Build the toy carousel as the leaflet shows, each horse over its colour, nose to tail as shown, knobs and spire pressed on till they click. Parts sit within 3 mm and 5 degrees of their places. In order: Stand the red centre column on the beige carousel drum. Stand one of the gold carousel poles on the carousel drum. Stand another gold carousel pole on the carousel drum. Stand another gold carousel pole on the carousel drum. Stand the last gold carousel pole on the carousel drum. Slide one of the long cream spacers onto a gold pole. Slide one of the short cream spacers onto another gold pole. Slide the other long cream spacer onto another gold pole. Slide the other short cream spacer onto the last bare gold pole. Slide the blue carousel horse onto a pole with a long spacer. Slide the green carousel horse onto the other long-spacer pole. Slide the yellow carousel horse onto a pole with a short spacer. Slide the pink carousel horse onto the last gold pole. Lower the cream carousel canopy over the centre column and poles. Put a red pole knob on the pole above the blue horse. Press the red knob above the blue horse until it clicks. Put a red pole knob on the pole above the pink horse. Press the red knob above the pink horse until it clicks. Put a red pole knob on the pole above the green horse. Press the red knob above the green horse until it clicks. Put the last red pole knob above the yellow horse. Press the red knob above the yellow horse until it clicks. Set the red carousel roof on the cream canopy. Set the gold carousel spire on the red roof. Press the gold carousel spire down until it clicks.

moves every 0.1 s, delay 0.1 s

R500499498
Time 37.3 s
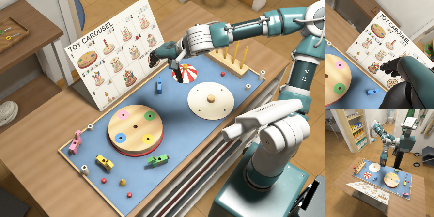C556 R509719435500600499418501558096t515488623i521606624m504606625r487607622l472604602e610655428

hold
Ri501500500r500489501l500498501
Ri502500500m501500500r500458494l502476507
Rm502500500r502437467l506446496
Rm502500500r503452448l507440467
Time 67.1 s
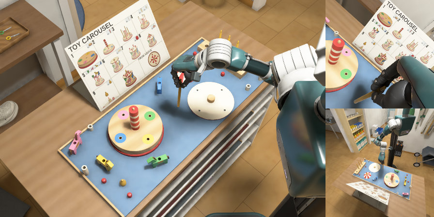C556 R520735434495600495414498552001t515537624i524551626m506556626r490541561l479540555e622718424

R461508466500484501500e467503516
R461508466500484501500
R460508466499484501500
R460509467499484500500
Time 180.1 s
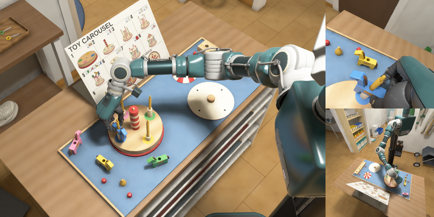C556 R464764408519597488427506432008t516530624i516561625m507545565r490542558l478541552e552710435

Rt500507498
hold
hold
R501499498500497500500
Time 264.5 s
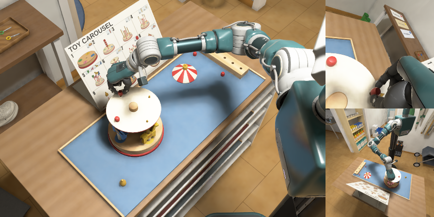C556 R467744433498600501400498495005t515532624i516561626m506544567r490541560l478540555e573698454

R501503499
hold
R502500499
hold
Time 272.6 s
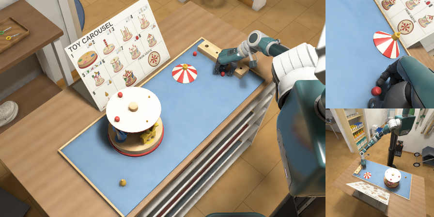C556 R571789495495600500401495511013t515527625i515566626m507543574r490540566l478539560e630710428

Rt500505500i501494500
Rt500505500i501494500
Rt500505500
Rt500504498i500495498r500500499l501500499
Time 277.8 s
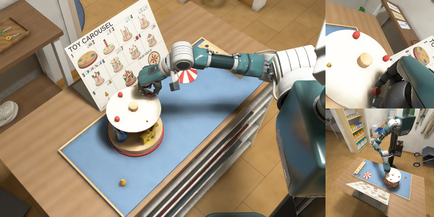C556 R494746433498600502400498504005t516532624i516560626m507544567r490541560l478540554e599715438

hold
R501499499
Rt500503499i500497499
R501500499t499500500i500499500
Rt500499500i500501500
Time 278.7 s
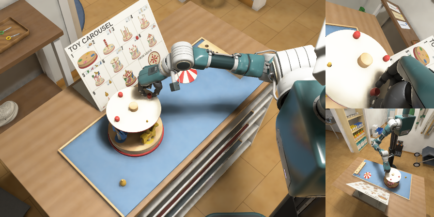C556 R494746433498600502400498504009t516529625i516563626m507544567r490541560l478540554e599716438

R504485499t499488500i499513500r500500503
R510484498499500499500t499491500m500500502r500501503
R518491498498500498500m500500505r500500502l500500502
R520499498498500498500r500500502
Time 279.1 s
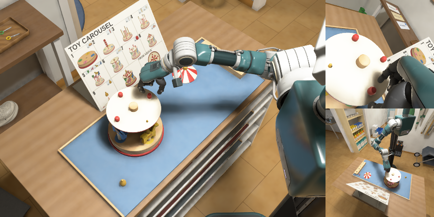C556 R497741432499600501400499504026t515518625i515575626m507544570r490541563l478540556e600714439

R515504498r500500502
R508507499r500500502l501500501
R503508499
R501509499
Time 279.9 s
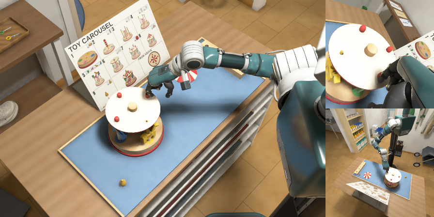C556 R503746432500600500400500504027t515517625i515574625m507544574r490541566l478539559e607714437

R498491499i500504500
R497489499
hold
R499498499
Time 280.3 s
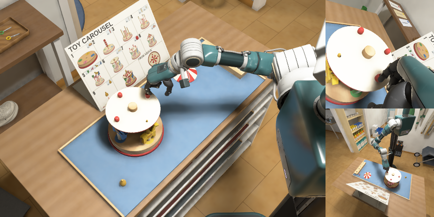C556 R502743433500600500400500504028t515517625i515577625m507544574r490541566l478539559e606714438

hold
R500495498
R500487498
R500485499i499500500
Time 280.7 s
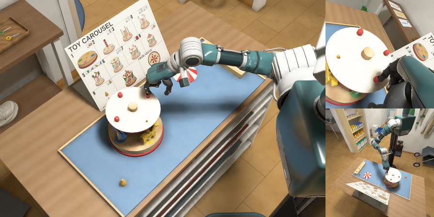C556 R502742432500600500400500504028t515517625i515577625m507544574r490541566l478539559e606713438

R500491499i500499500
hold
hold
hold
R498506500
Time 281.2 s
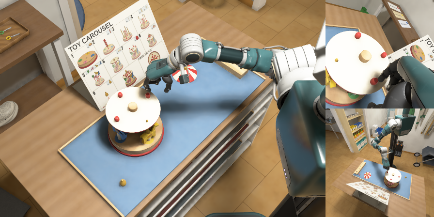C556 R502739432500600500400500504028t515517625i515577625m507544574r490541566l478539559e605713440

R497511501
R498511500
R500509499
R502508499
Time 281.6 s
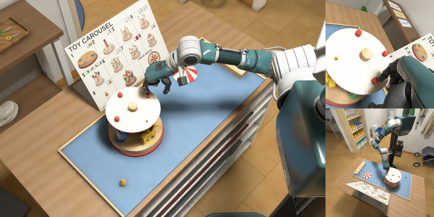C556 R501742433500600500400500504028t515517625i515577625m507544574r490541566l478539559e604713439

R503510499
R503513499
R503516499
hold
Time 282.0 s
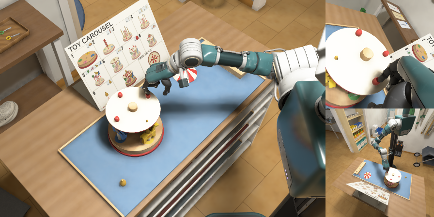C556 R500743433497600500400497503028t515517625i515576625m507544574r490541566l478539559e605714438

R503514500
R502507500
R501501499
R501500498
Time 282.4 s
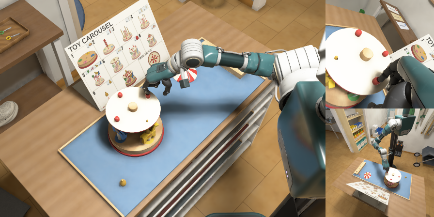C556 R501743433497600500400497504028t515517625i515577625m507544574r490541566l478539559e606714438

R502501497i500499501
R503501496
R503500497
R501493498
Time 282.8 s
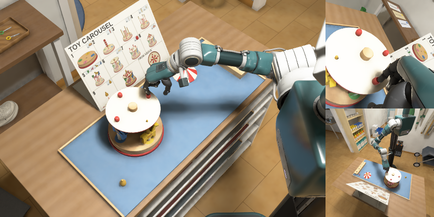C556 R501743433499600500400499504028t515517625i515576626m507544574r490541566l478539559e605714438

R500486499
R500488499
hold
hold
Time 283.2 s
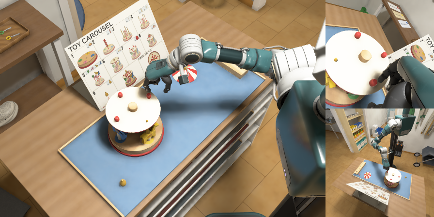C556 R501739433500600500400500504028t515517625i515576626m507544574r490541566l478539559e604713440

hold
R506498510500504500500t500505500i500493500
R511497523500509500500
R517497533500513500500t500505500i500495499
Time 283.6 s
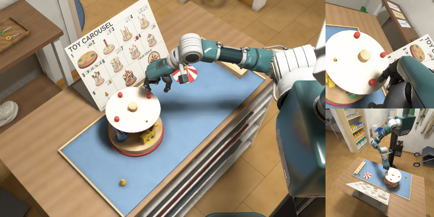C556 R503739436500600500400500508023t515520625i515572626m507544574r490541566l478539559e607712439

R520497539500516501500i500496499
R521497543500518501500t500503500i500500499
R521498544501518500500t500502500i500501500
R521500543501518500500
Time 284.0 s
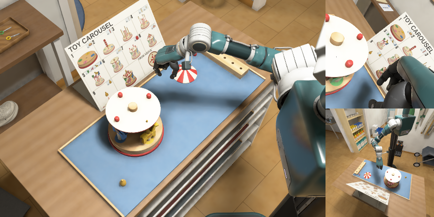C556 R511738454499600499405499532017t515524625i515568625m507544574r490541566l478539559e613713436

R521503543501518500500
R520507541501518500500
R519511540501518500500
R518514539501518500500
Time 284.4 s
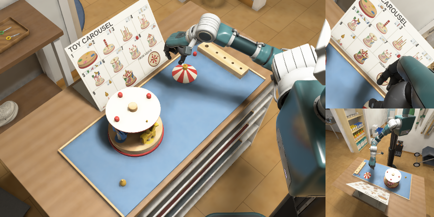C556 R518739470499600500415499553017t515524625i515569625m507544574r490541566l478539559e615713434

R518517538501518500500
R517521537501519500500
R517524536501519500500
R517527534502518500500
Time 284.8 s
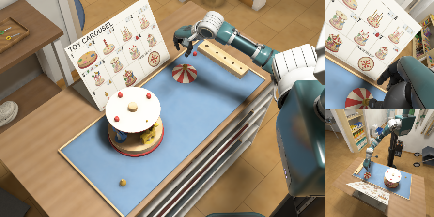C556 R527748489499600500436500577017t515524625i515569625m507544574r490541566l478539559e613717431

R516530533502518500500
R515533533501518500500e486507499
R515534533501518500500
R516533533502518500500
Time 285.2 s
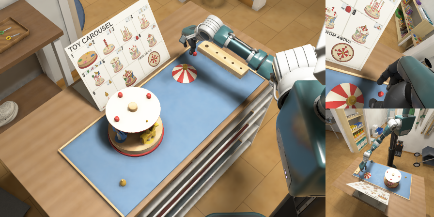C556 R533762505499600500458499591017t515524625i515569625m507544574r490541566l478539559e607720430

R516532532502518500500
R514530530502517500500
R512526526502514500500
R510520520501511500500
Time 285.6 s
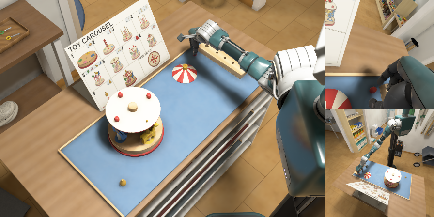C556 R539775517500600501480499598017t515524625i515569625m507544574r490541566l478539559e600722430

R507513515501508500500
R504506507501505500500
R501501501
hold
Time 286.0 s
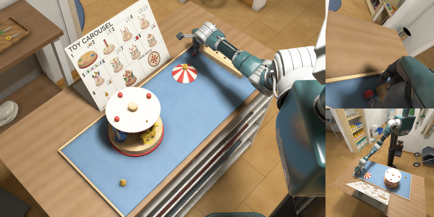C556 R542782524500600502493498600017t515524625i515569625m507544574r490541566l478539559e594722432

hold
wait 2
R500499500
hold
hold
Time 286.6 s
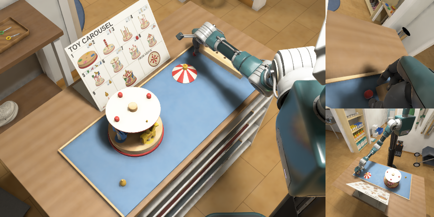C556 R542782524500600502493498600017t515524625i515569625m507544574r490541566l478539559e593722432

hold
R500508498
R500517498500501501500
R500518498
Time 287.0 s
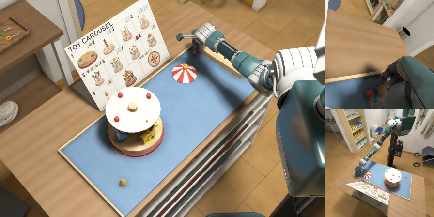C556 R541786524499600502494498600017t515524625i515569625m507544574r490541566l478539559e592722432

R500513498
R501507498
hold
hold
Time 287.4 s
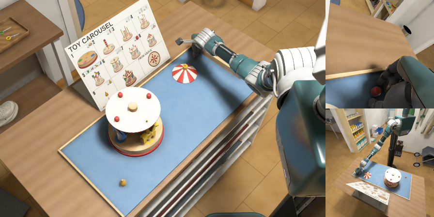C556 R541789524499600502494498600017t515524625i515569625m507544574r490541566l478539559e591722431

hold
Rt500506500i500495500
hold
Rt500506500i500495500
Rt500505500i500495500
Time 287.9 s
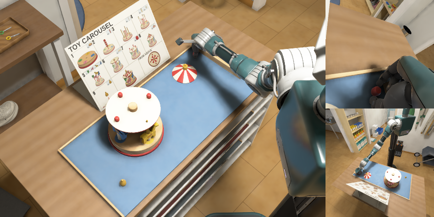C556 R541789524499600502494498600009t515530625i515565625m507544574r490541566l478539559e591722431

Rt500505500i500495500
Rt500505500i501495500
Rt500503499i500497499
Rt501505498i501495498m500500498r500500498l501500498
Rm500500497r500500497
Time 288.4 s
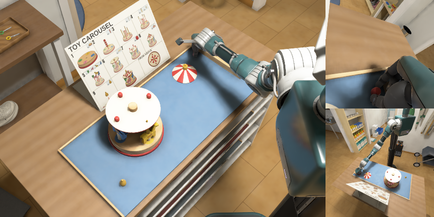C556 R541789524499600502494498600005t515533625i515562626m507544574r490541566l478539559e591722431

Rt500507498i501493498m500500497l501500497
R499491498500499500500i501493499m500500497r500500497
R498479495500498500500
R495471486501495500500m500500497r500501498l500501498
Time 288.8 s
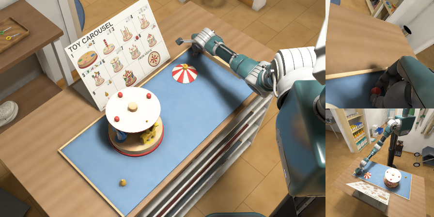C556 R541788524499600502494498600005t515533624i515561626m507544570r490540563l479539556e591722431

R490469473500490500500
R486469464500487500500
R484468461500485500500e524499493
R483468460499484500500
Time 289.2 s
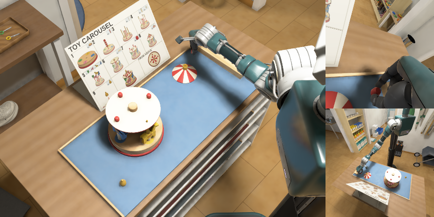C556 R537775514499600503481497598004t515533624i516561626m507544567r490541561l479540554e600724427

R483469460499484500500
R482469460499484500500
R483468460499484500500
R483468459499484501500
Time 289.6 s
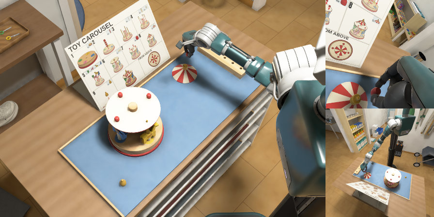C556 R531761497498600503459497591004t515533624i516561626m507544567r490541561l479540554e609723425

R483469459499484501500
R482471458499484500500t502507499r499500499
R482474457499483500500e505492509
R481478455499483500500
